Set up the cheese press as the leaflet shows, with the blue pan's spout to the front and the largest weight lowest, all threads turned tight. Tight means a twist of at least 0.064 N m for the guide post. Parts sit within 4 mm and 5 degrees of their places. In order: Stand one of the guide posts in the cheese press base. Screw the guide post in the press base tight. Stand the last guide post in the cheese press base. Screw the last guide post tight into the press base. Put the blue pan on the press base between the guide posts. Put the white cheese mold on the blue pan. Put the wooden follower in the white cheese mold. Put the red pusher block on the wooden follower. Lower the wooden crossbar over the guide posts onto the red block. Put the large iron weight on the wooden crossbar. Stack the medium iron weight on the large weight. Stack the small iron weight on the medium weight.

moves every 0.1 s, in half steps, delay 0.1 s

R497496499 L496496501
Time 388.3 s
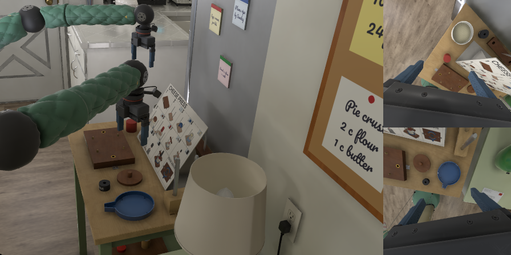C529 R468671533500600500571500430110e418608416 L463664686500600500571500429110e337625695

B501500496
B504499487
R496498498 L498498497 B507497474
B511495461
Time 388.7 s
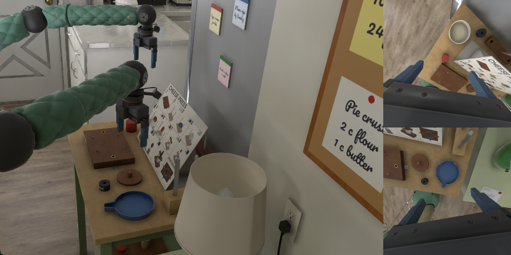C529 R469671527500600500568500427110e414608412 L470664680500600500568500427110e345625694

B514494449
B516492440
B518491432
B520491426
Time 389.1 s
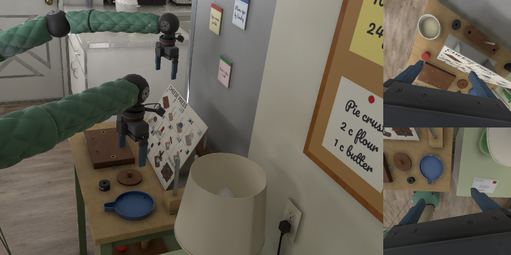C529 R471672497500600500555500416110e397608394 L498664648500600500555500416110e377625683

R494494502 B521490422
B521490421
B521490423
B519491428
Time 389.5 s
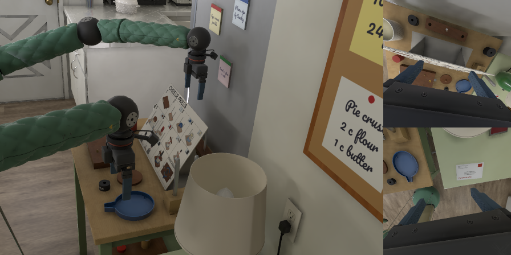C529 R466672459500600500534500406110e370608375 L526664600500600500534500406110e416625662

L495496503 B517492436
B515493444
B512494455
B509496466
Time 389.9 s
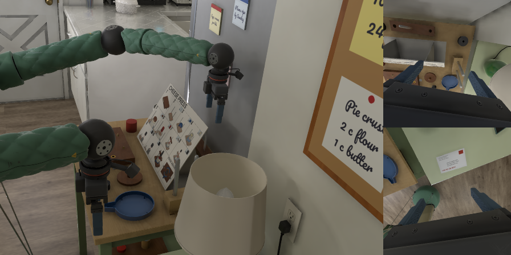C529 R456671432500600500518500402110e348608365 L539664561500600500518501402110e440625641

B506498480
hold
hold
hold
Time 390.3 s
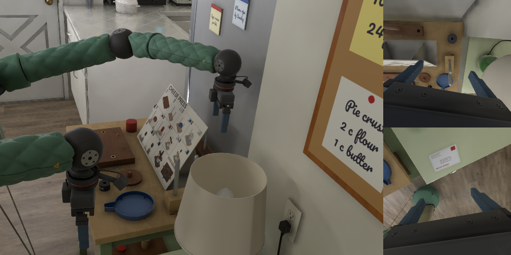C529 R453671427500600500515500401110e343608364 L541664553500600500515500401110e445625636

hold
hold
hold
hold
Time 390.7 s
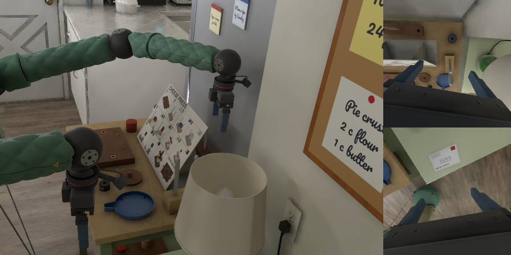C529 R453671426500600500515500401110e343608363 L541664553500600500515500401110e445625635

hold
hold
hold
L474504491500484500500
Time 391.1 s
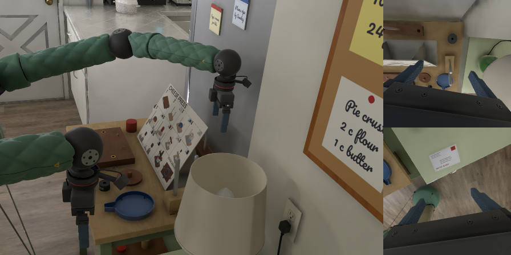C529 R453671427500600500515500401110e343608363 L541664553500600500515500401110e445625636

L450514476500466500460
L423524463500448500460
L407530453499434498460
L401538452500430500460
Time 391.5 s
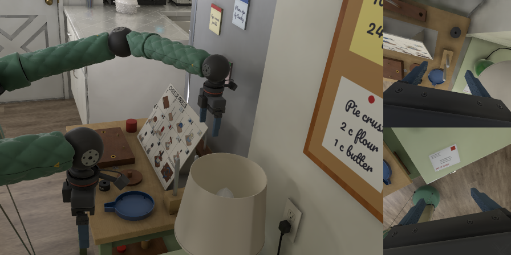C529 R453671427500600500515500401110e343608363 L527669546500600500548500412070e443625641

L401544452498430501470e499498503
L416552459498442501500
L435556469498454501500
L463552484500472500500
